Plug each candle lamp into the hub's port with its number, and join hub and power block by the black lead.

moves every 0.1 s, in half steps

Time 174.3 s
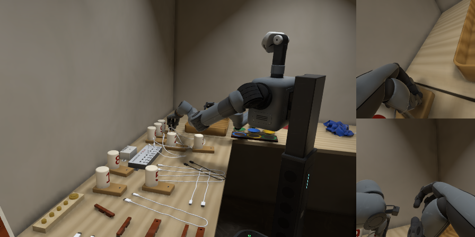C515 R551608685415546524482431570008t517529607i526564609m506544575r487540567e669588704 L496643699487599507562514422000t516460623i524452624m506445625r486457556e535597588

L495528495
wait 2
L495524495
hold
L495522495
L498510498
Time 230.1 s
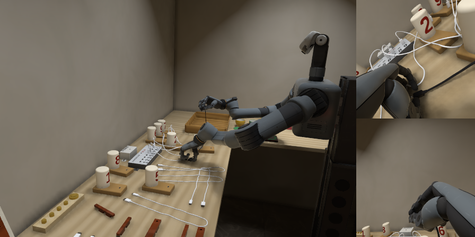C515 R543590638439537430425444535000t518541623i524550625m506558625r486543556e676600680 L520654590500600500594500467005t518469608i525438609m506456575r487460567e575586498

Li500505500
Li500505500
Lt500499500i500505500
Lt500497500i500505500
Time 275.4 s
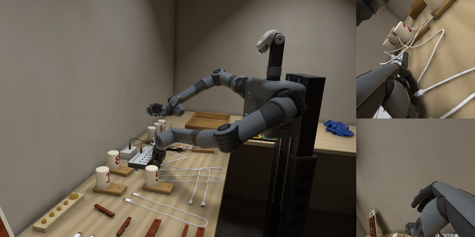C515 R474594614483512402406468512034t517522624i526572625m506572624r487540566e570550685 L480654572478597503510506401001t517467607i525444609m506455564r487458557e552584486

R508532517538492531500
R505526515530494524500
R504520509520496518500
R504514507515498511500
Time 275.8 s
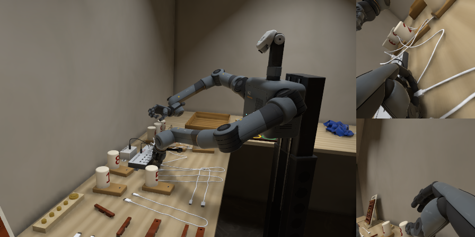C515 R476601617482534408416446496034t517522624i526572625m506572624r487540566e570550685 L480654572478597503510505401001t517466607i525444609m506455564r487458557e552584486

R501508504507498505500
R500502500502498502500
hold
hold
hold
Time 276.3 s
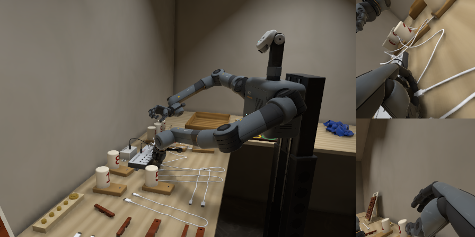C515 R477603618483537409418444493034t517522624i526572625m506572624r487540566e570550685 L480654572478597503510506401001t517466607i525444609m506455564r487458557e552584486

hold
L502504498e492480500
Le478452503
L502506500500502500500e473436508
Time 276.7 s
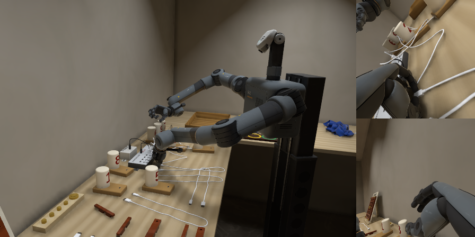C515 R476603618483537409418444493034t517522624i526572625m506572624r487540566e570550685 L480654572478597503510506401001t517467607i525444609m506455564r487458557e550579486

L502506498e476434512
Le478438519
Le479442525
L501506496e482446529
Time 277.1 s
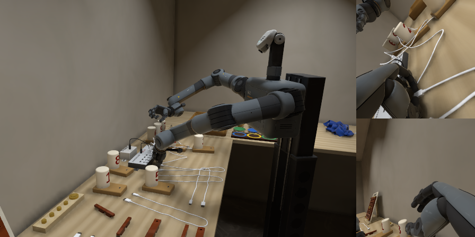C515 R477603618483537409418444493034t517522624i526572625m506572624r487540566e570550685 L480654572477597504509506401001t517467607i525444609m506455564r487458557e545566490

Le485452532
L501508496e489456533
Le491466533
L501498496
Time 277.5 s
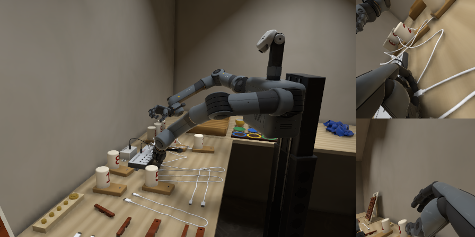C515 R477602618483536409418444493034t517522624i526572625m506572624r487540566e570550685 L480654572477597504509506401001t517466607i525444609m506455564r487458557e542556496

L501484496498500498500
L500460498r500499499
L500438500t501493497i499507496
L502436498504494501500t501495498i500505497
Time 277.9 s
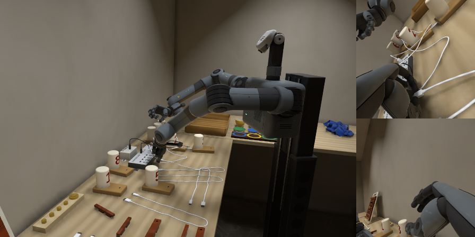C515 R476603618483537409418444493034t517522624i526572625m506572624r487540566e570550685 L480644571478597504509506401001t517467607i525444609m506455564r486457556e542549496

L503444493511484504500
L506454488519476504500
R500500500 L507460484526470505500t501494498i499506497
L509464477530466506500t501495498
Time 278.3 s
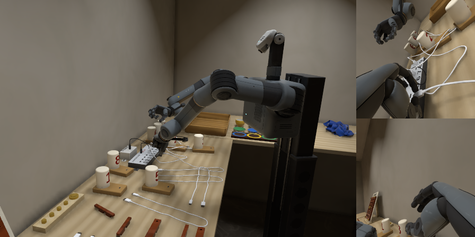C515 R476603618483536408418444493034t517522624i526572625m506572624r487540566e570550685 L481634569472595514528522406001t517467607i525444609m506455564r486457556e545536492

L513464475532462507500t501494498i499507497e516456482
L514468472535458509500t502492497i500508496e517472474
L512472471537456508500t502491496i499509495e514488470
R505498485 L512476471537458508500t502490496i499510494e513502464
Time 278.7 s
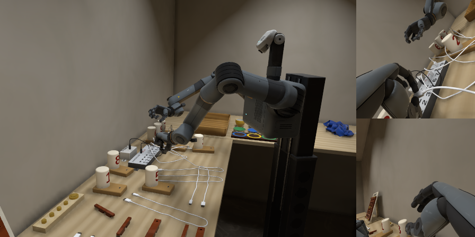C515 R477603618483537409418444493034t517522624i526572625m506572624r487540566e570550685 L483627564460587528552547428001t517467608i525444609m506455564r486457556e549529487

R511496467 L512478473535458509500t502489495e510514461
R517494449 L515478474535458509500i499511493e508524461
R521492438 L515480474537458508500e506532464
R525492429 L514482472537458508500
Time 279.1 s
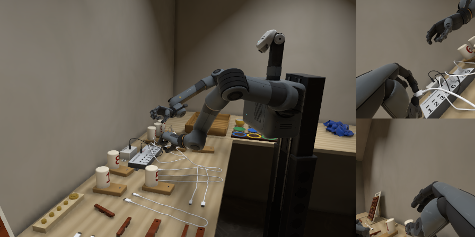C515 R480601606482536409418444493034t517522624i526572625m506572624r487540566e570550685 L486622558445576536566565462001t516467608i525444609m506455564r486457556e550534479

R527490420 L515480474535458509500
R530488415 L515480474537458508500
R530490413 L515480474537458508500e503556477
R530490413 L514478472535458509500e504560481
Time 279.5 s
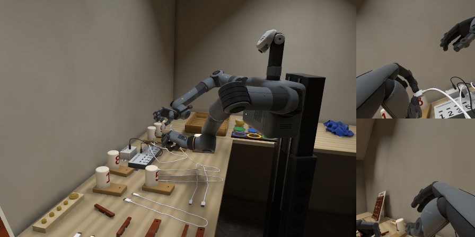C515 R487599588482536409418444494034t517522624i526572625m506572624r487540566e569552685 L489617552430563535567574503001t516467608i525444609m506455564r486457556e551544473

R530490413 L514476472535458509500e510570473
R530488413 L514476472533460509500e517580467
R532490413e477542489 L514476472531464510500e522580470
R530498415e476554485 L514478472526470506500e524570478
